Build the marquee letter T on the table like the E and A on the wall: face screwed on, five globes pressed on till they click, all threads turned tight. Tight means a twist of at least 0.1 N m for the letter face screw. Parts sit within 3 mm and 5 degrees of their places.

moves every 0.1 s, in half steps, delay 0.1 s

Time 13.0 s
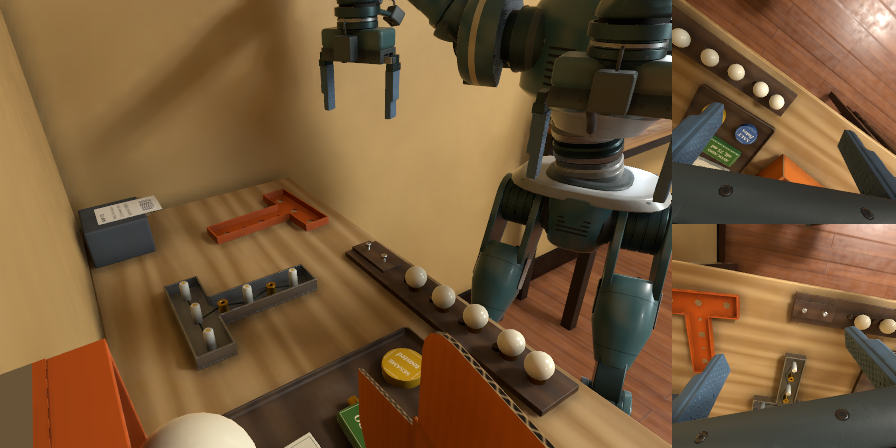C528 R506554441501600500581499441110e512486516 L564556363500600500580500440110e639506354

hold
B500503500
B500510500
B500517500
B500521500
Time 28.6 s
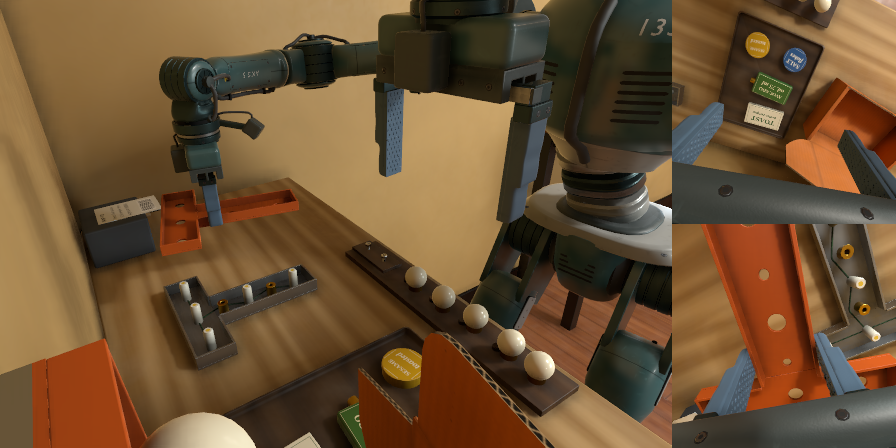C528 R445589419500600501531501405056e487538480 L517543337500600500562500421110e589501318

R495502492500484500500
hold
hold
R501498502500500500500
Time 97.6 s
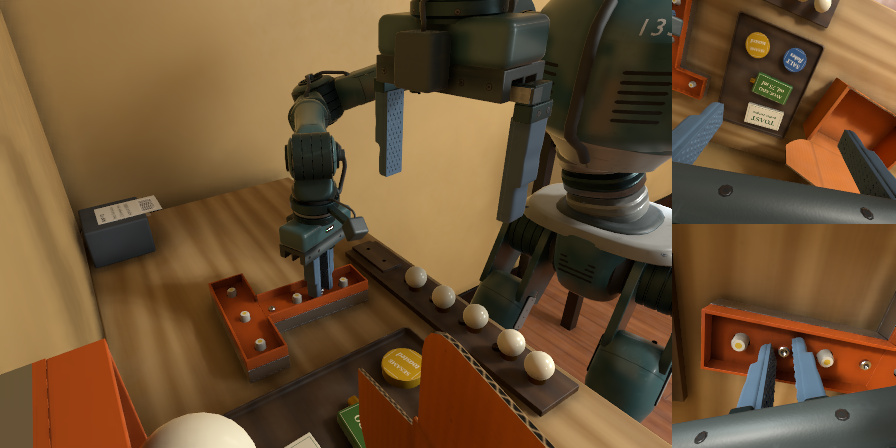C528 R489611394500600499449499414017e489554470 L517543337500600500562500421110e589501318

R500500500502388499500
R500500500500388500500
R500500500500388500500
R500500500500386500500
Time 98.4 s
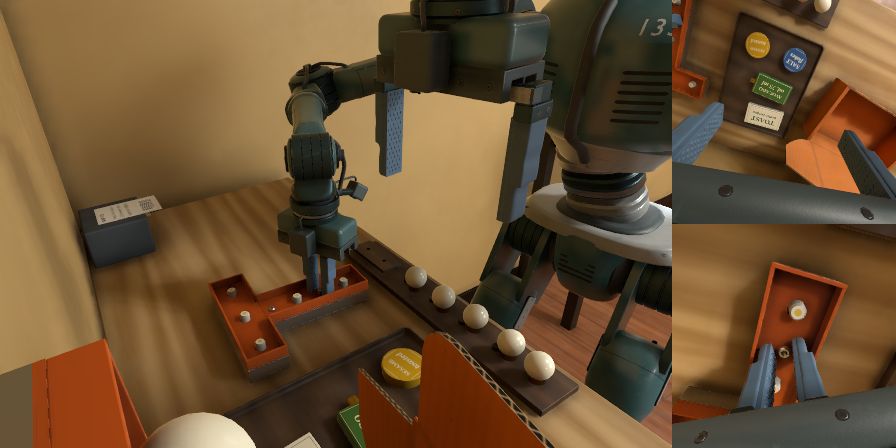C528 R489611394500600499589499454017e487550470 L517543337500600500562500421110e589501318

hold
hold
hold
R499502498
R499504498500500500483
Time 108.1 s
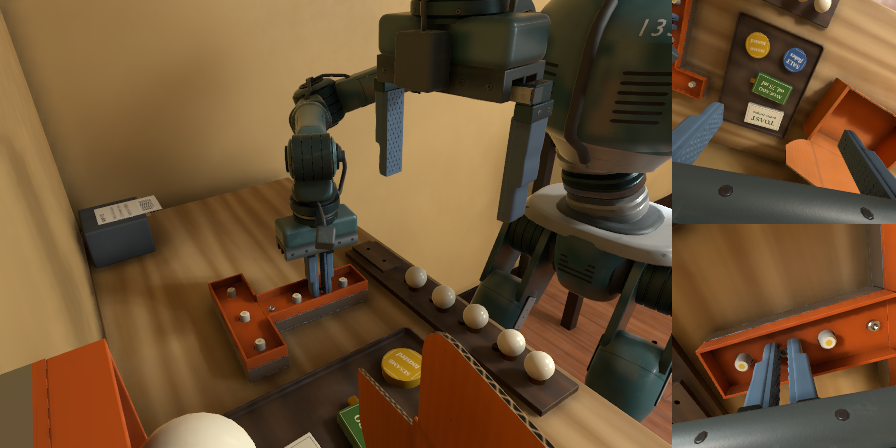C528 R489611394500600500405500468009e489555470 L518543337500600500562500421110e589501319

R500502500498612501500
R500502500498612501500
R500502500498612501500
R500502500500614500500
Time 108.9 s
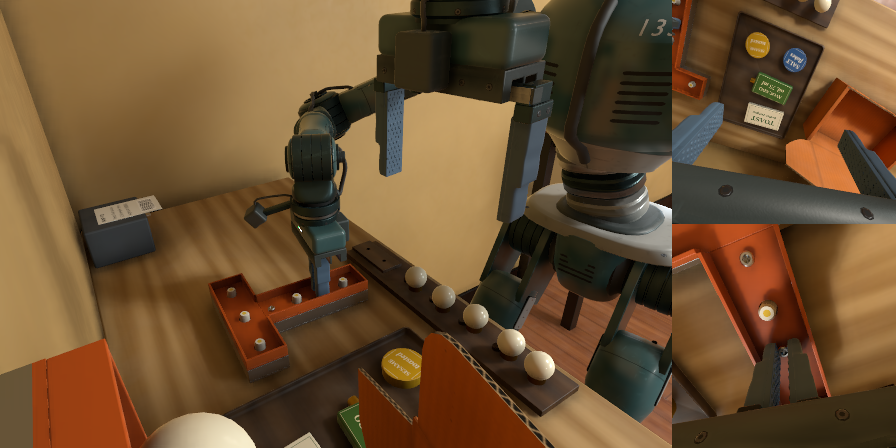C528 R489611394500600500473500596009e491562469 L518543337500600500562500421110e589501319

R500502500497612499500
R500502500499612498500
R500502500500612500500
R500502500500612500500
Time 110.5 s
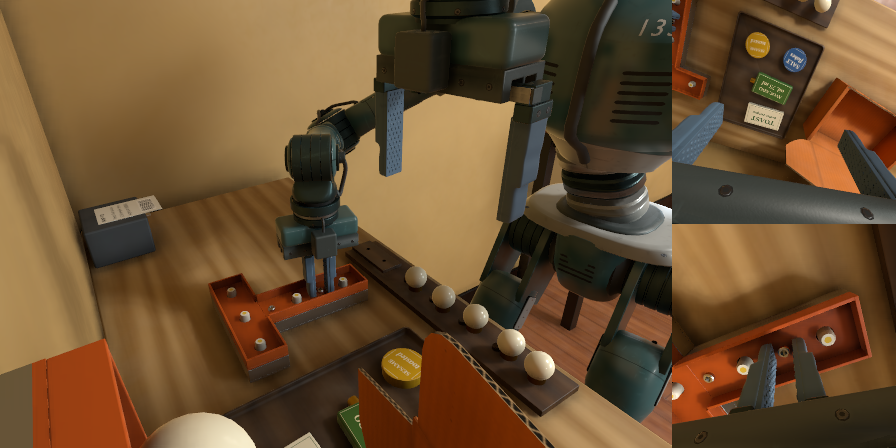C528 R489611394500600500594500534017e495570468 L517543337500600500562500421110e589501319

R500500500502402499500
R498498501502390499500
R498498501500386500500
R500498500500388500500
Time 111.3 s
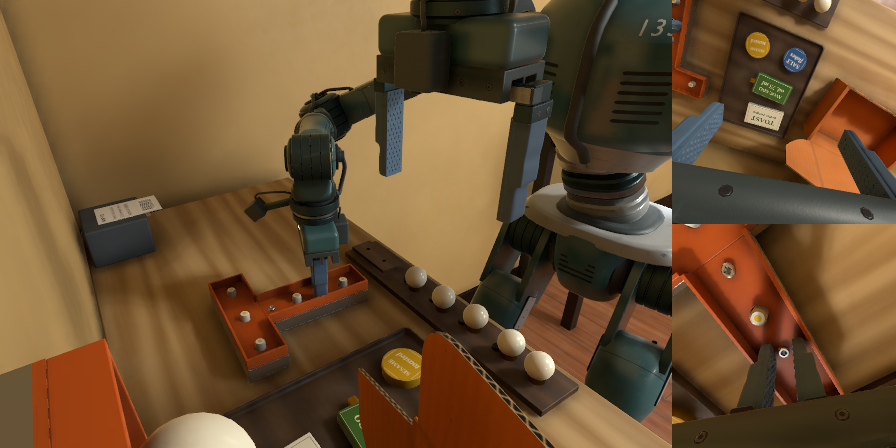C528 R489611394500600500472500596017e492562469 L517543337500600500562500421110e589501319

R500500500500388500500
R500500500499388498500
R500500500500388500500
R500500500500388500500
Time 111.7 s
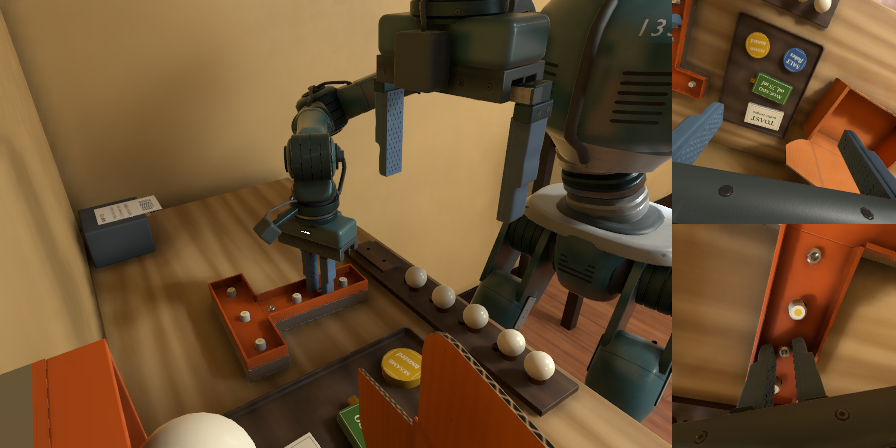C528 R489611394500600500411500546017e490559469 L517543337500600500562500421110e589501319

R500500500500388500500
R500500500500388500500
R500500500500388500500
R500500500500386500500
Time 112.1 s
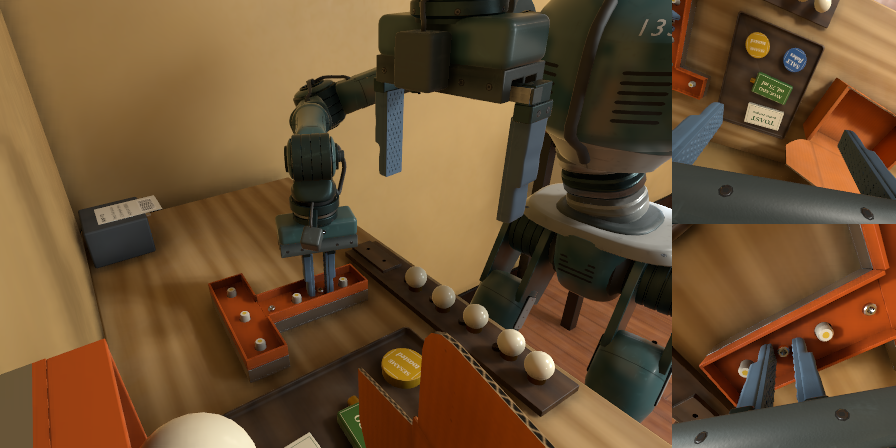C528 R489611394500600500406500467017e489556470 L517543337500600500562500421110e589501319

R500500500502388499500
R500500500502388499500
R499498498500388500500
R500500500500388500500
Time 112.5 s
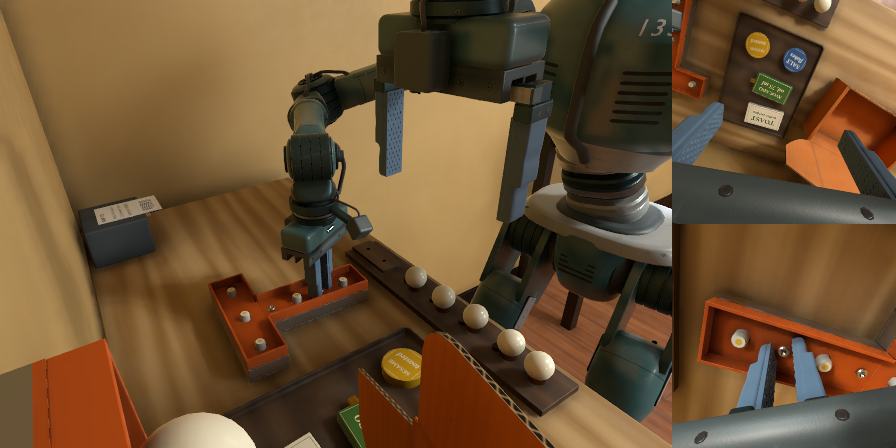C528 R489611394500600500458500409017e488554470 L517543337500600500562500421110e589501319

R500500500500386500500
R500500500500388500500
R500500500500388500500
R500500500500388500500
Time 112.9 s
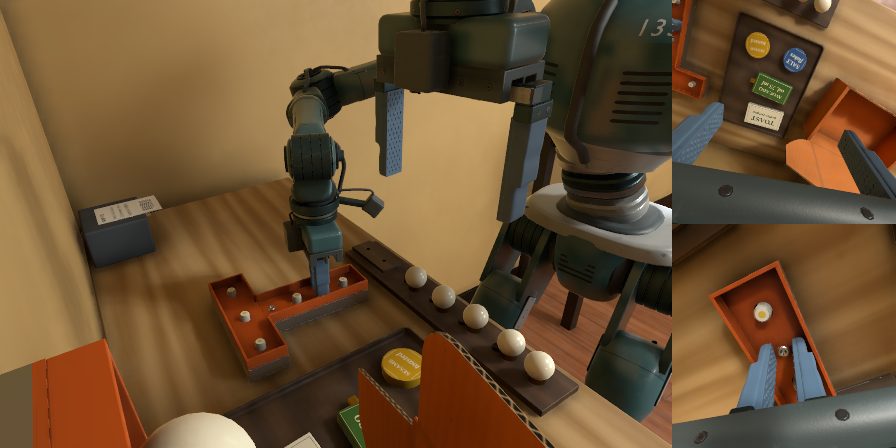C528 R489611394500600500529500404017e488551470 L517543337500600500562500421110e589501319

R500500500500388500500
R500500500502388499500
R500500500500412500500
R500500500500456500500
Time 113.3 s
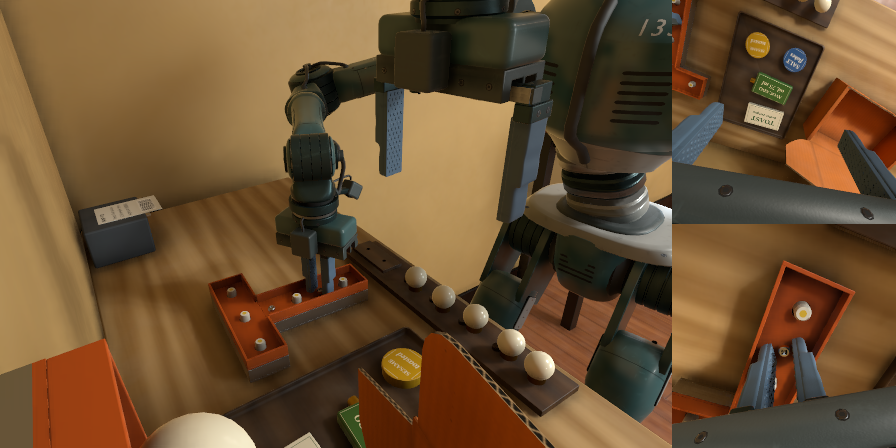C528 R489611394501600500593499462017e487549470 L517543337500600500562500421110e589501319

hold
hold
R500500500500500500483
hold
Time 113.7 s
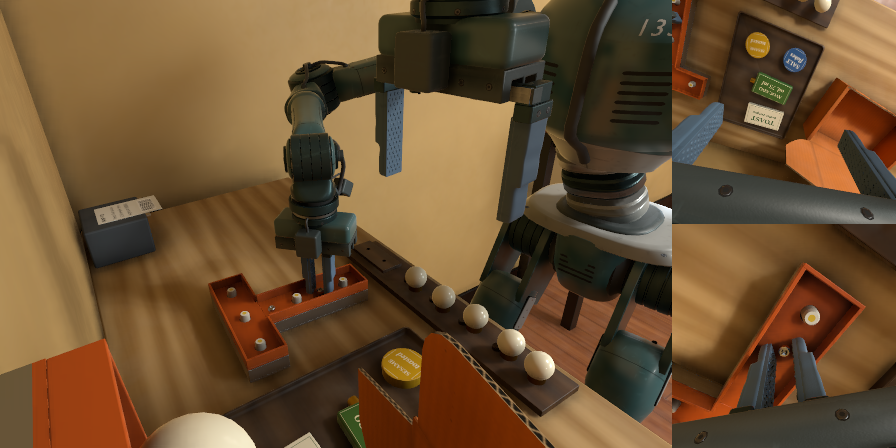C528 R489611394501600500596499473017e487549470 L517543337500600500562500421110e589501319

hold
hold
R500500500500508500500
R500500500500546500500
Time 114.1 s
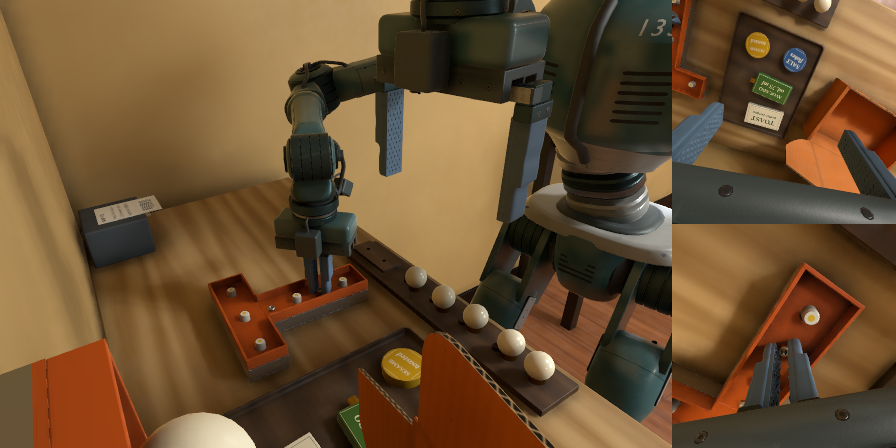C528 R489611394501600500596499473009e487549470 L517543337500600500562500421110e589501319

R500500500500586500500
R500502500500606500500
R500502500500610500500
R500502500500612500500
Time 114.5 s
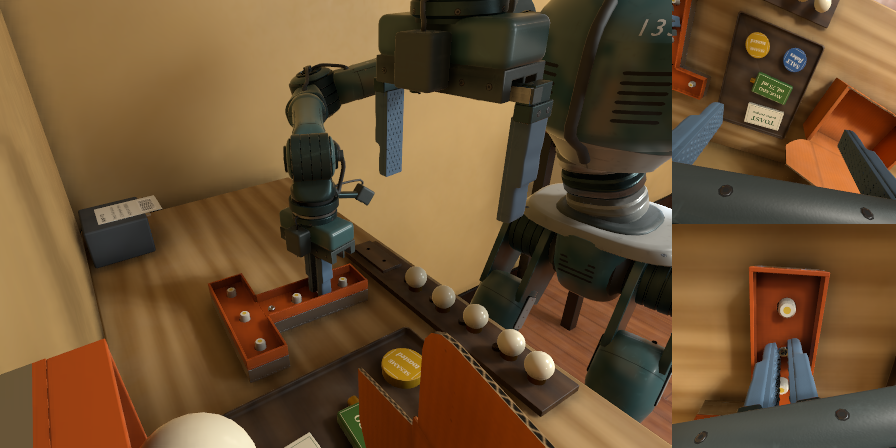C528 R489611394501600500563499423009e488550470 L517543337500600500562500421110e589501319

R500502500500612500500
R500502500500612500500
R500502500500612500500e502504499
R500502500500614500500
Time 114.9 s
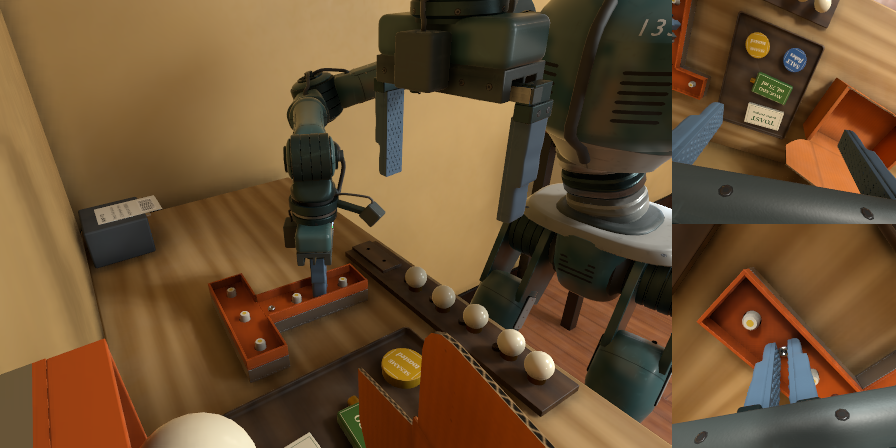C528 R489611394500600500488500401009e488553470 L517543337500600500562500421110e589501319

R500502500500614500500
R500502500500612500500
R500502500500612500500
R500502500500612500500
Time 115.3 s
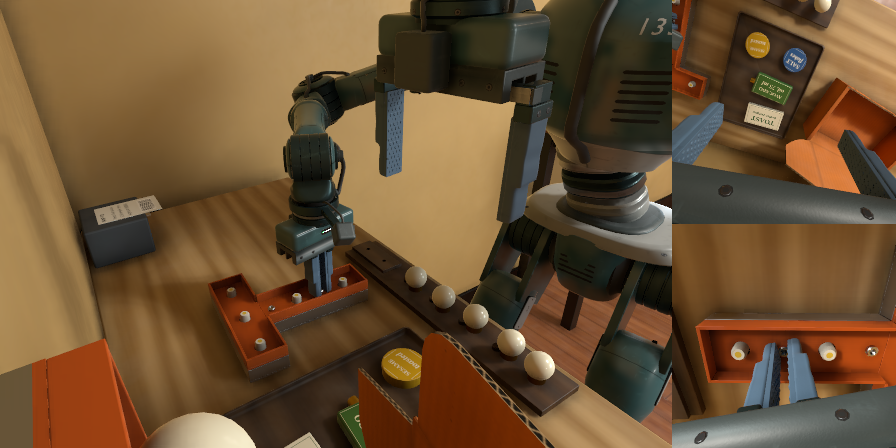C528 R489611394501600500419500441009e489554470 L518543337500600500562500421110e589501318

R500502500500612500500
R500502500500612500500
R500502500500612500500
R500502500500614500500
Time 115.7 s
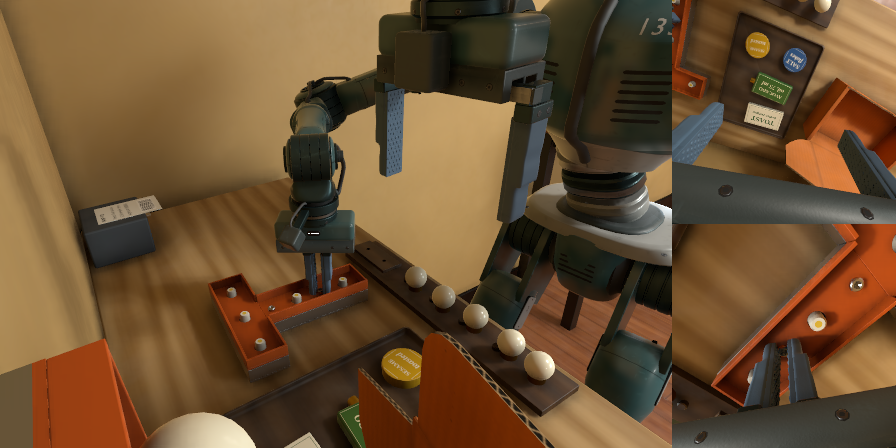C528 R489611394501600500402501518009e490557470 L518543337500600500562500421110e589501318

R500502500501614502500
R500502500501612502500
R500502500500612500500
R500502500500612500500
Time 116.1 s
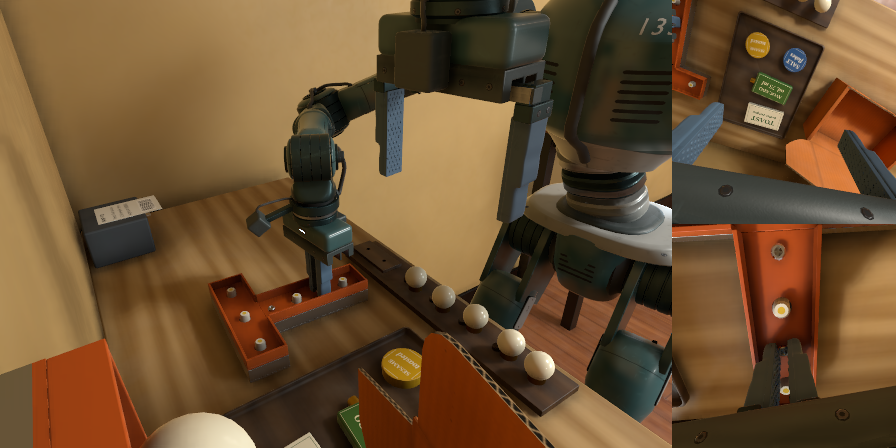C528 R489611394500600500446500584009e491560469 L517543337500600500562500421110e589501318

R500502500500612500500
R500502500498612501500
R500502500498612501500
R500502500500612500500
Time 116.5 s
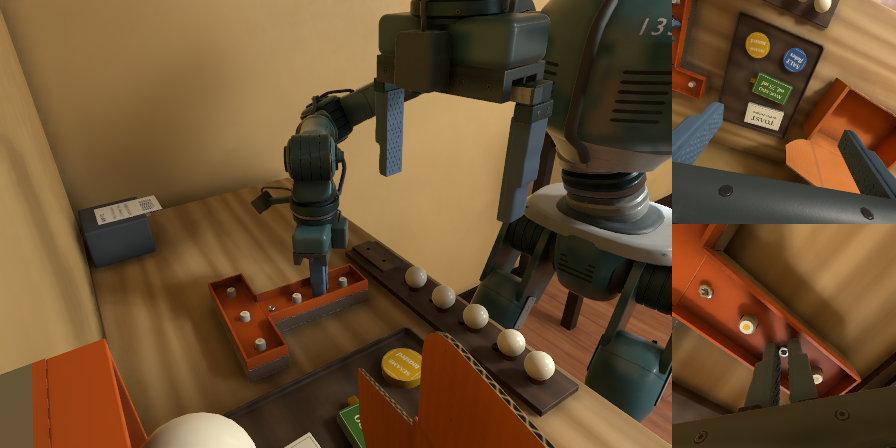C528 R489611394500600500523500597009e492564469 L518543337500600500562500421110e589501318

R500502500500614500500
R500502500500612500500
R500500500500606500500
R500500500500568500500
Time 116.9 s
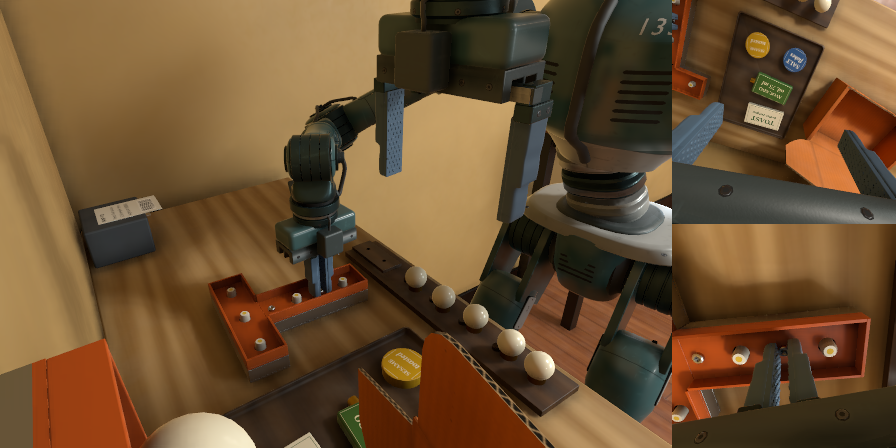C528 R489611394500600500586500550009e494568468 L517543337500600500562500421110e589501318

hold
hold
hold
R500500500500500500510
R500500500500500500508
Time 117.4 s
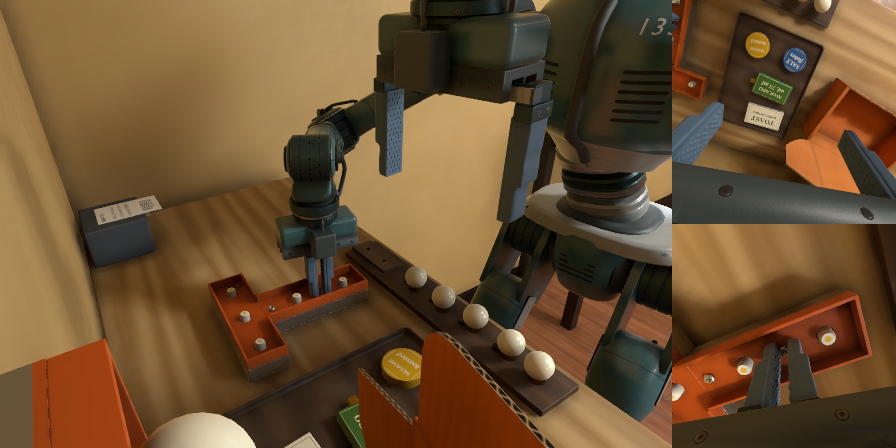C528 R489611394500600500595500532009e495569468 L517543337500600500562500421110e589501318

hold
hold
R500500500500476500500
R500500500500432500500
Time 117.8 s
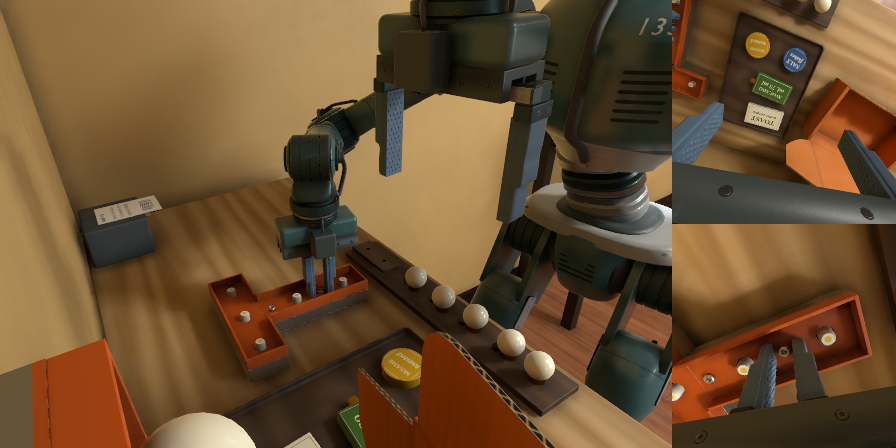C528 R489611394500600500595500532017e495569468 L517543337500600500562500421110e589501318

R500498500500400500500
R498498501500390500500
R500498500500388500500
R500498500500388500500
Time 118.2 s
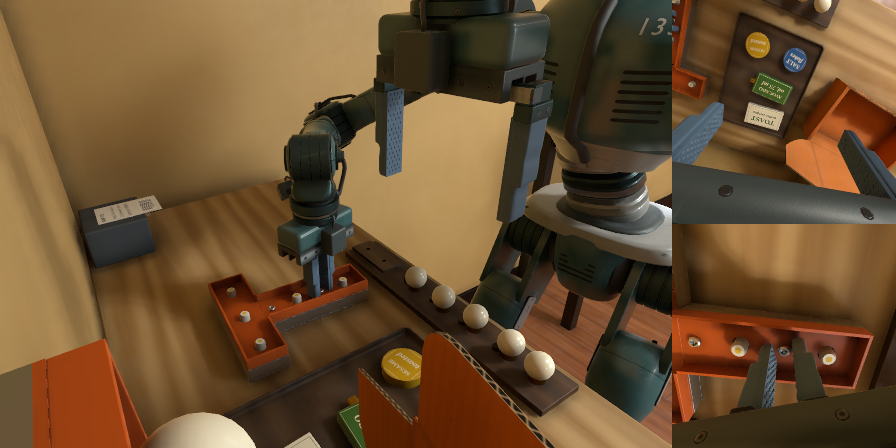C528 R489611394500600500559500580017e493566469 L517543337500600500562500421110e589501318

R500500500500388500500
R498500501500388500500
R500500500500386500500
R500500500502388499500
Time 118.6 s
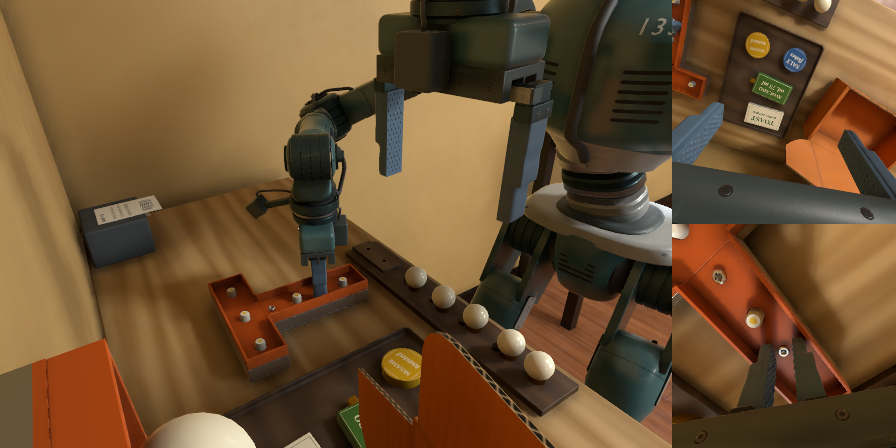C528 R489611394500600500483500598017e492562469 L517543337500600500562500421110e589501318

R500500500500388500500
R500500500500388500500
R500500500500388500500
R500498500500386500500
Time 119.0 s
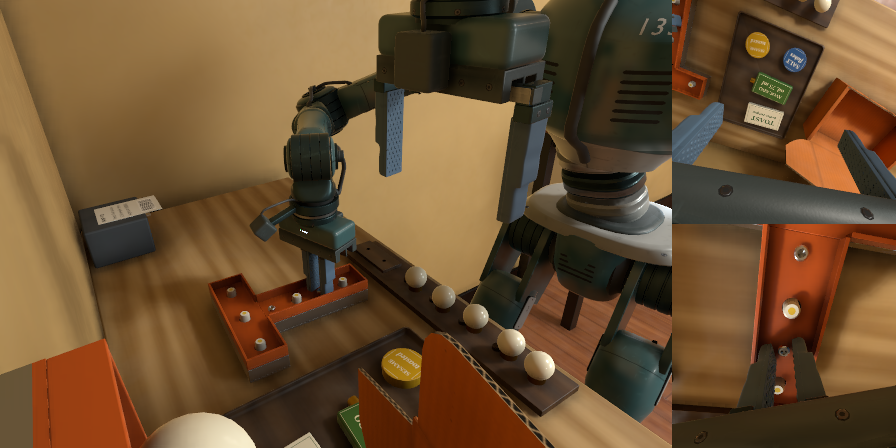C528 R489611394500600500417500556017e490559470 L517543337500600500562500421110e589501318

R500500500500386500500
R500500500500388500500
R500500500500388500500
R500500500500388500500
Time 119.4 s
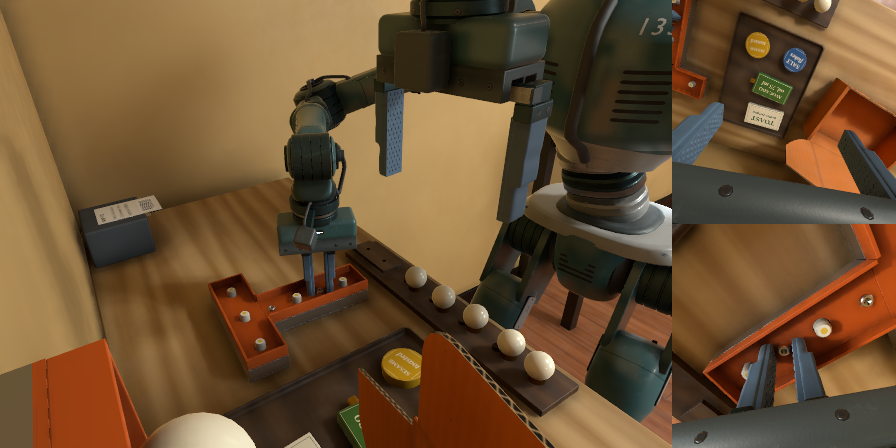C528 R489611395500600500403500477017e489556470 L517543337500600500562500421110e589501318

R500500500502386499500
R500500500502386499500
R499500498500388500500
R500500500500388500500
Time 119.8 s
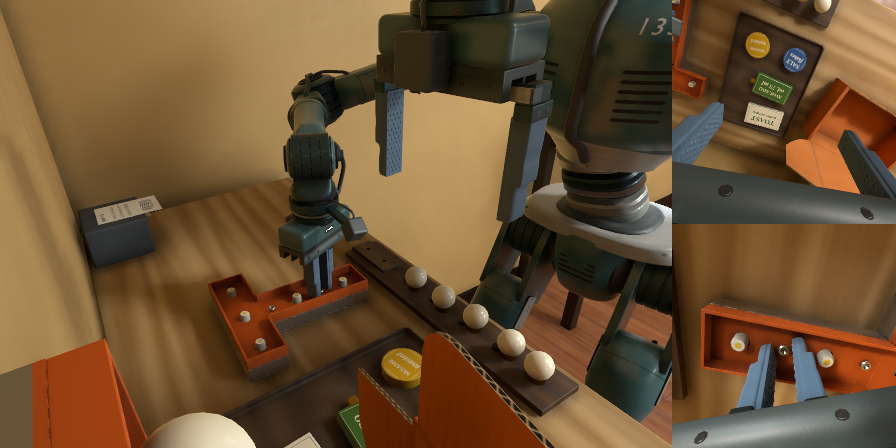C528 R489611394500600500450500414017e488553470 L517543337500600500562500421110e589501318

R500498500500388500500
R500500500500388500500
R500500500500388500500
R500500500500386500500
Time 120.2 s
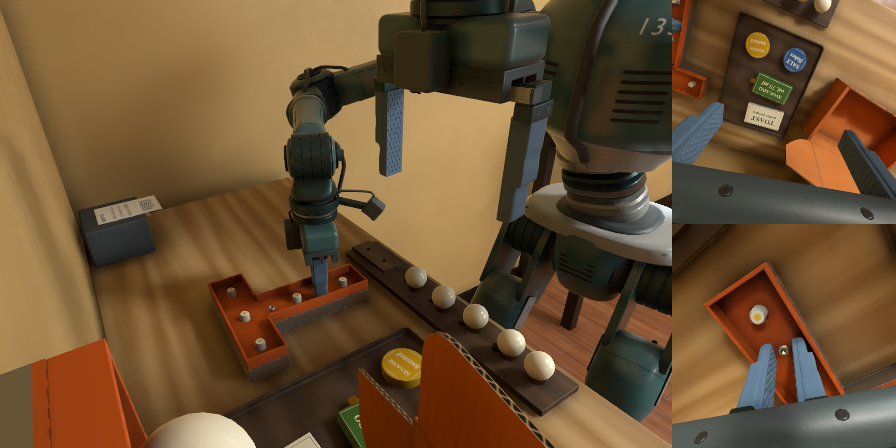C528 R489611394500600500527500404017e488551470 L517543337500600500562500421110e589501318

R500500500500388500500
R500500500502388499500
R500500500500412500500
R502500499500454500500
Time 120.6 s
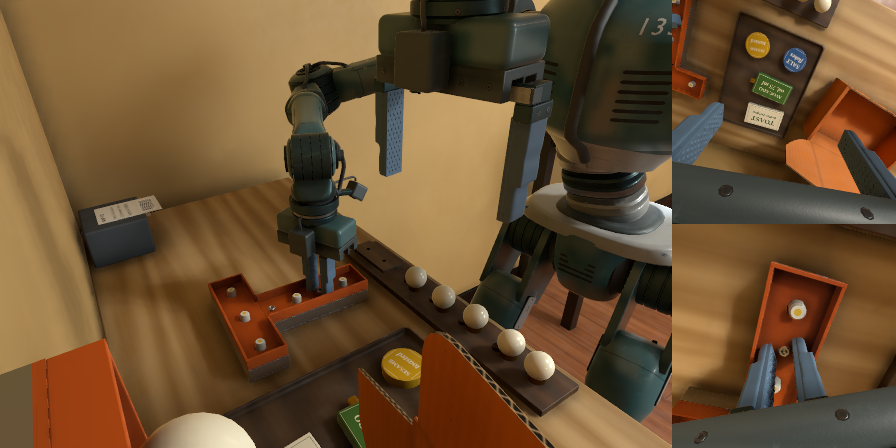C528 R489611394500600500589500454017e487549470 L517543337500600500562500421110e589501318

hold
R500500500
hold
R500500500500500500483
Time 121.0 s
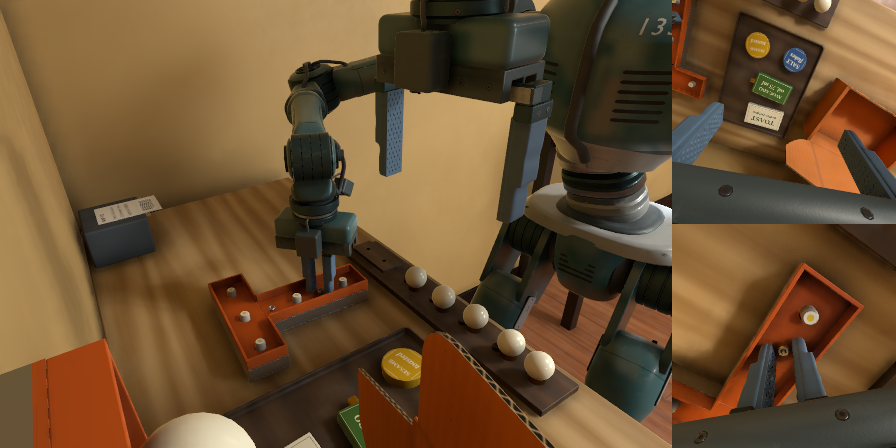C528 R489611394500600500596499473017e487549470 L517543337500600500562500421110e589501318

hold
R500500500
hold
R500500500500524500500
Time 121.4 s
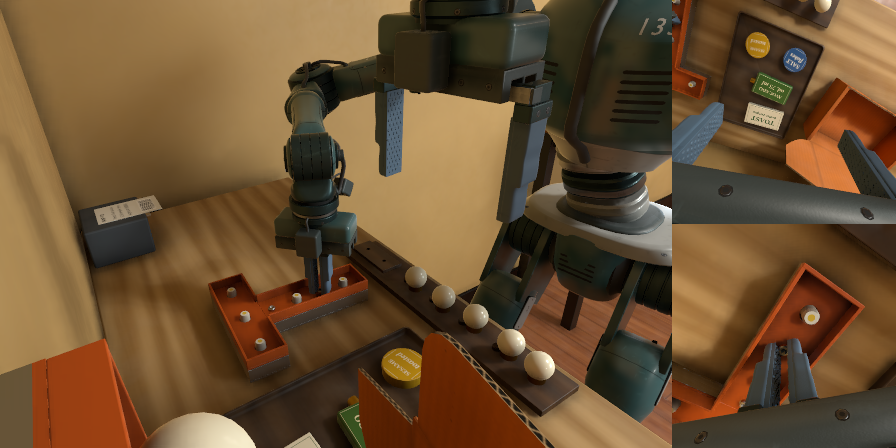C528 R489611394500600500596500473009e487549470 L517543337500600500562500421110e589501318

R500500500500568500500
R500502500500600500500
R500502500500610500500
R500502500500612500500
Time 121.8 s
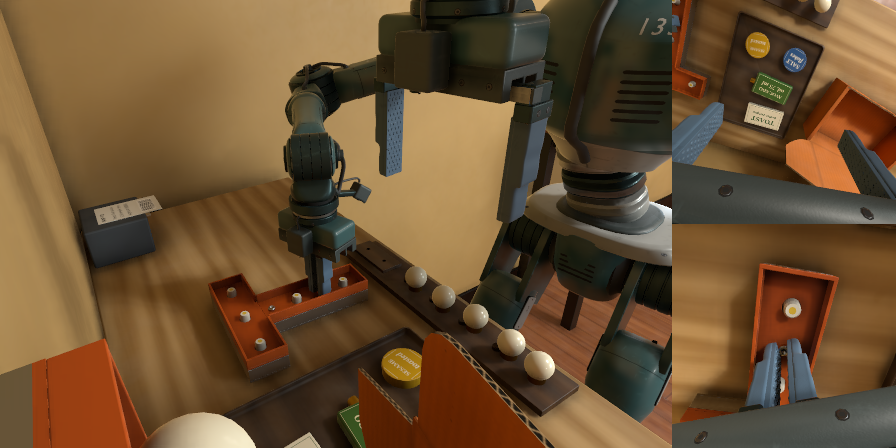C528 R489611394500600500571499429008e487550470 L518543337500600500562500421110e589501318

R500502500500614500500
R500502500500614500500
R500502500500612500500
R500502500500614500500
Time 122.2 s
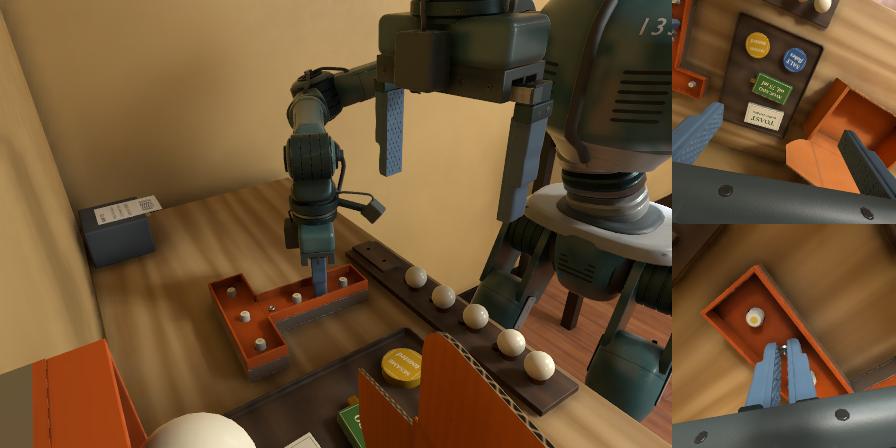C528 R489611394500600500507500400008e488552470 L518543337500600500562500421110e589501318

R500502500500612500500
R500502500500614500500
R499502498500612500500
R499502498501612502500
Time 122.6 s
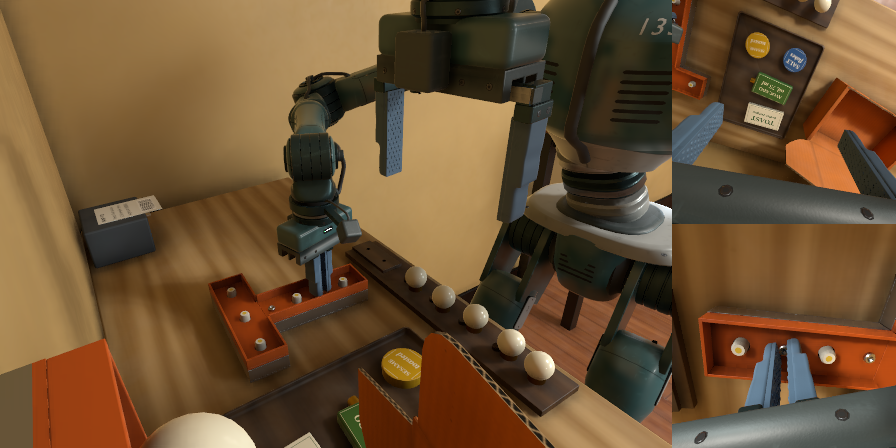C528 R489611394501600500425500434008e489555470 L518543337500600500562500421110e589501318

R500502500501612502500e502506499
R500502500498614501500
R500500500498614501500
R500500500500588500500
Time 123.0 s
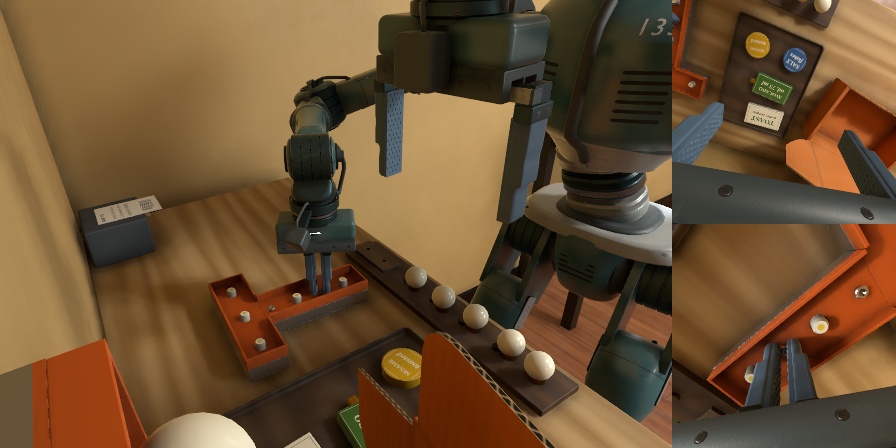C528 R489611394500600500400500508008e489556470 L517543337500600500562500421110e589501318

R500500500500546500500
hold
hold
R500500500500498500510
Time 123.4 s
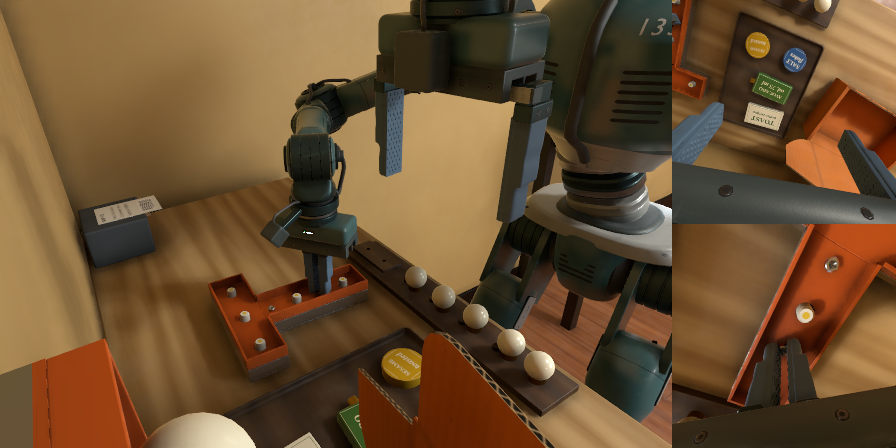C528 R489611394500600500407500538008e490558470 L517543337500600500562500421110e589501318

R500500500500500500509
hold
hold
R500500500500492500500
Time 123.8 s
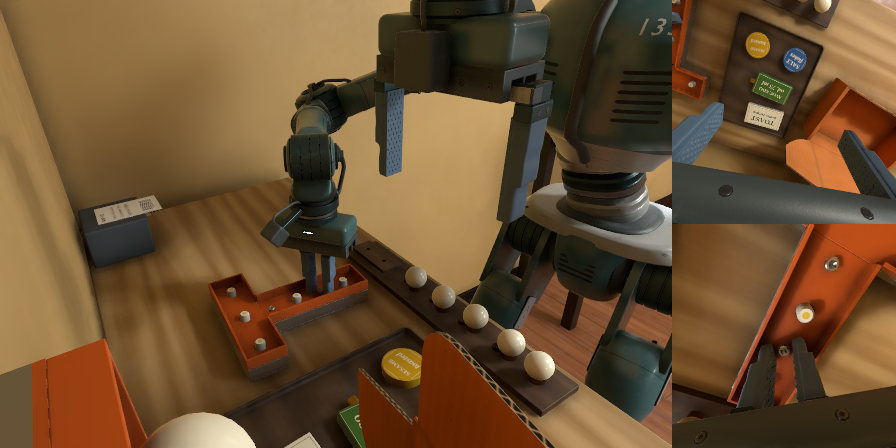C528 R489611394500600500408500538017e490558470 L517543337500600500562500421110e589501318

R500500500500460500500
R500500500501426502500
R500500500501408502500
R500500500500404500500
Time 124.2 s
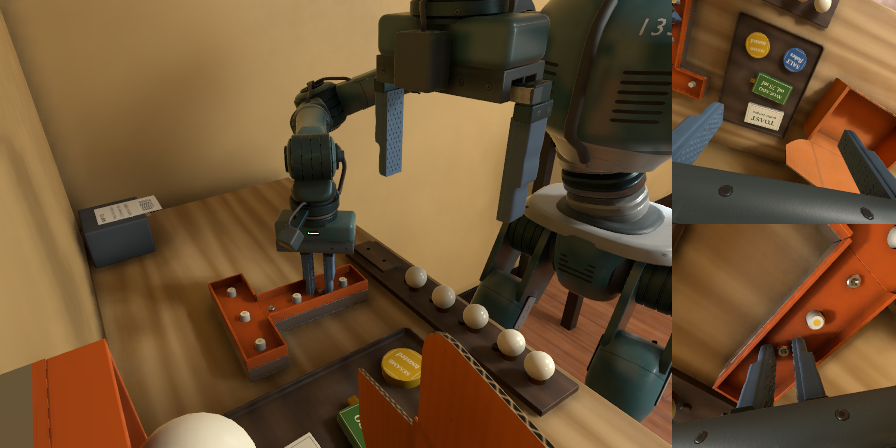C528 R489611394500600500400500503017e490557470 L517543337500600500562500421110e589501318

R500500500502404499500
R500500500500404500500
R502500499500404500500
R500500500500410500500
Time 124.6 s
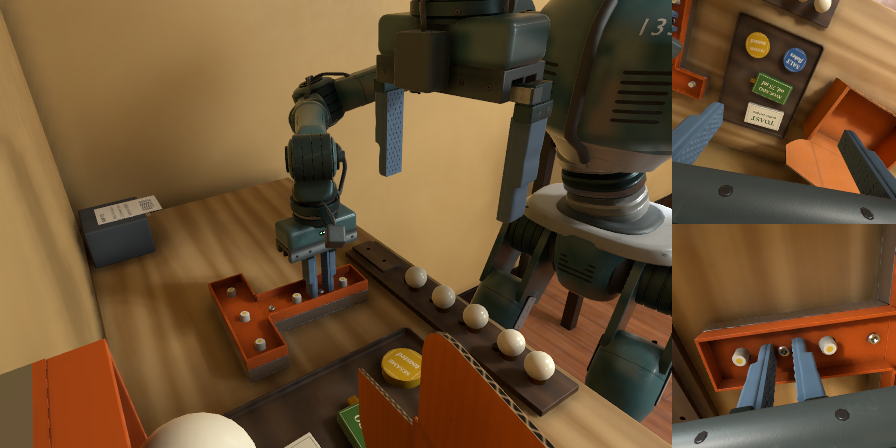C528 R489611394500600500421500439017e489555470 L517543337500600500562500421110e589501318

R500500500502442499500
R500500500502478499500
R500500500500496500500
hold
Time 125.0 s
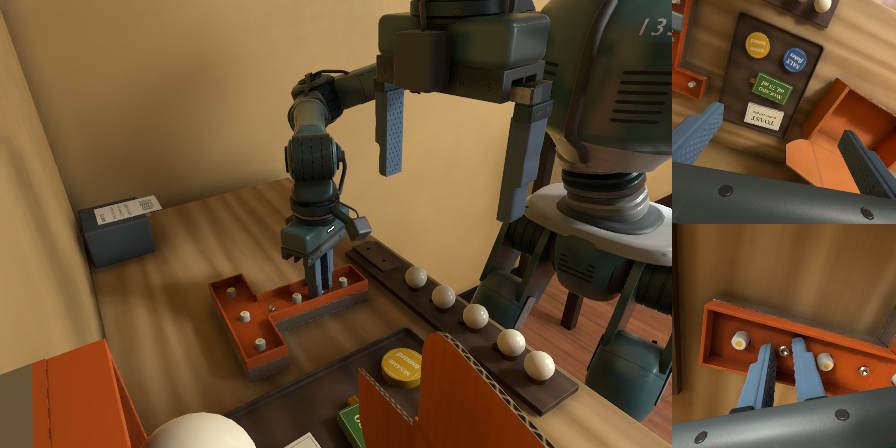C528 R489611394500600500447500415017e488553469 L517543337500600500562500421110e589501318

R500500500500500500483
hold
hold
hold
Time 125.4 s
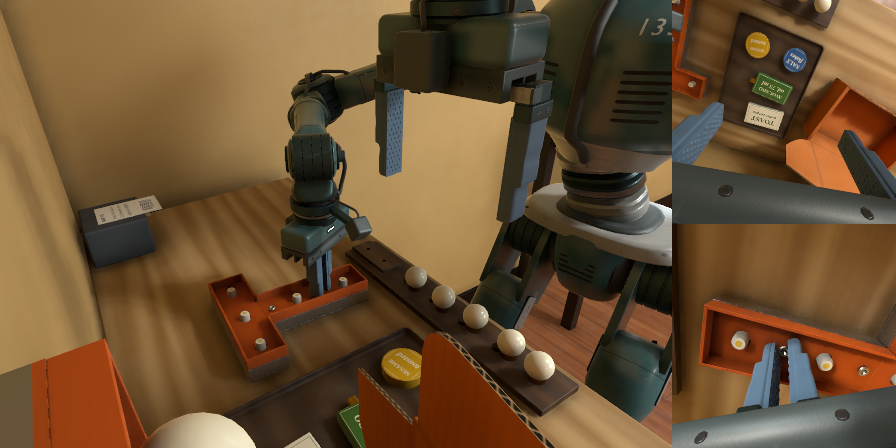C528 R489611394500600500447500415009e488553470 L517543337500600500562500421110e589501318

R500500500500508500500
R500502500500542500500
R500506500498580501500
R500508500498600501500
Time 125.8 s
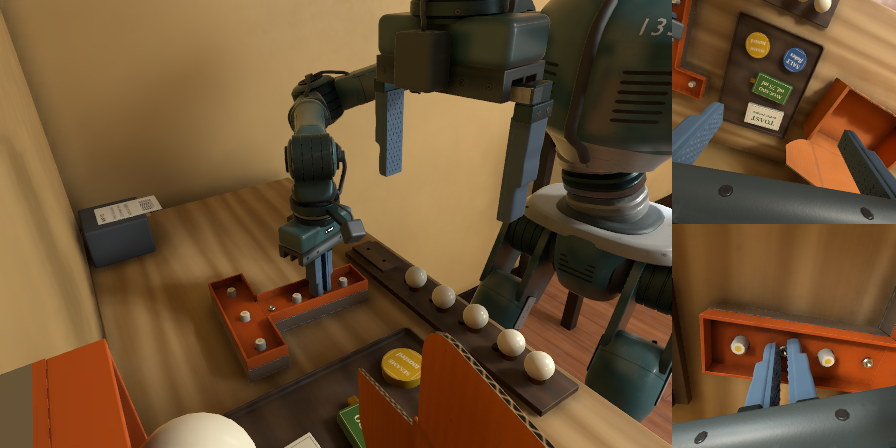C528 R489611394500600500431500427009e489554469 L518543337500600500562500421110e589501318

R500510500498604501500
R500512500500604500500
R500512500500604500500
R500512500500606500500
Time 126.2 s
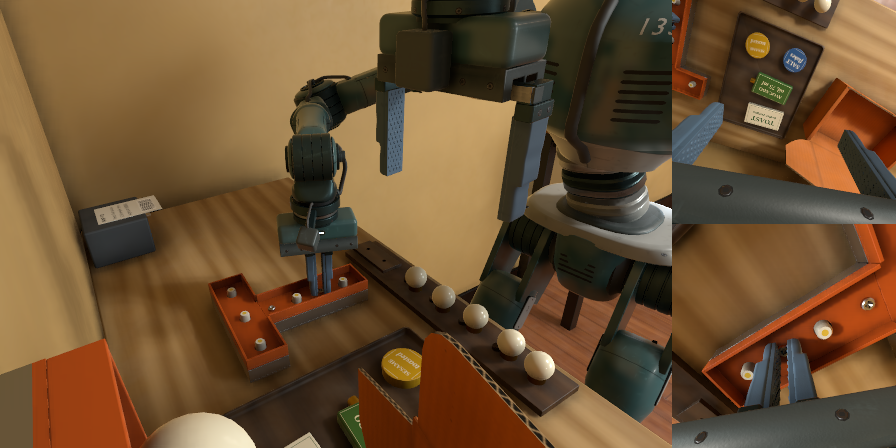C528 R489611394500600500400500494009e489556470 L518543337500600500562500421110e589501318

R500512500500606500500
R500512500498604501500
R500512500498604501500
R500512500500604500500
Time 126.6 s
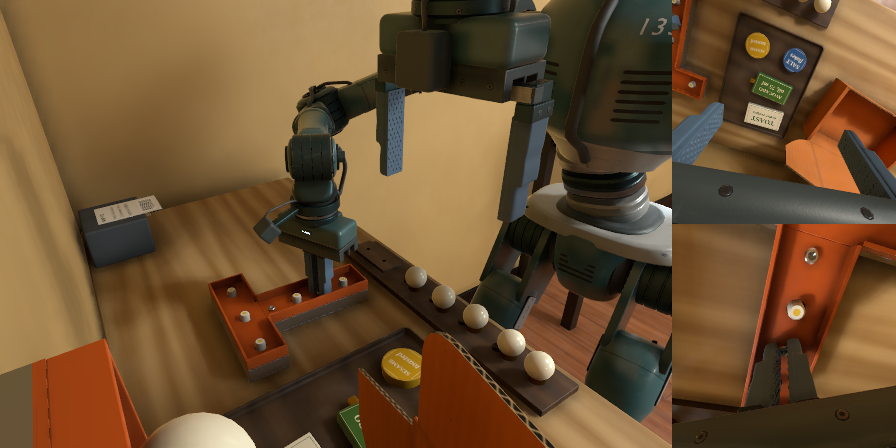C528 R489611394499600500423500564009e490559469 L518543337500600500562500421110e589501318

R500512500500604500500
R500512500500606500500
R500510500500600500500
R500506500499566498500
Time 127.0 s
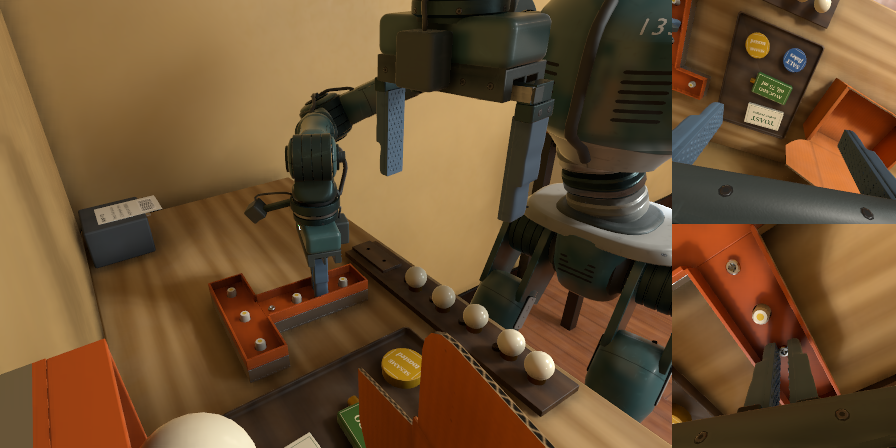C528 R489611394499600500486500599009e492562469 L518543337500600500562500421110e589501318

R500502500
hold
hold
R500500500500500500511
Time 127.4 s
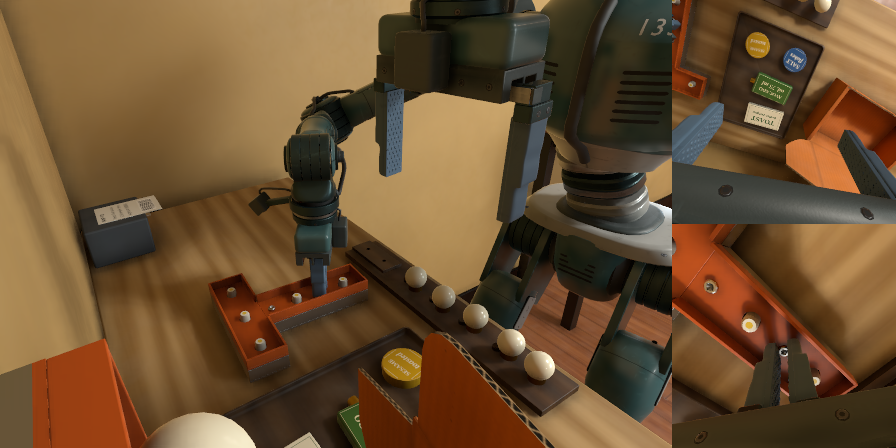C528 R489611394500600500506500600009e492564469 L517543337500600500562500421110e589501318

hold
hold
hold
R500498500
R500486500
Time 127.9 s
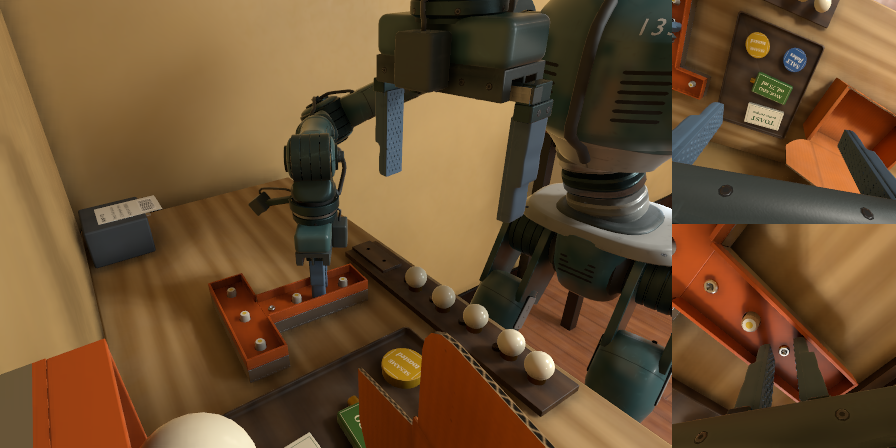C528 R489611394500600500506500600020e492564469 L517543337500600500562500421110e589501318

R506468501500500500526
R524452504
R547446506e488472500
R569456508e484458501
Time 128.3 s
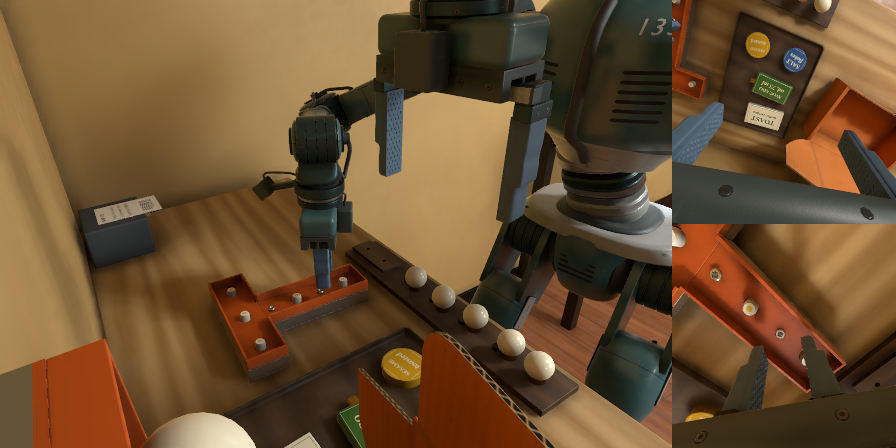C528 R491605395500600500506500600033e492562469 L517543337500600500562500421110e589501318

R589474512501500502500e487466499
R600488514e495486492
R601494513e495488484
R596496512e496492479
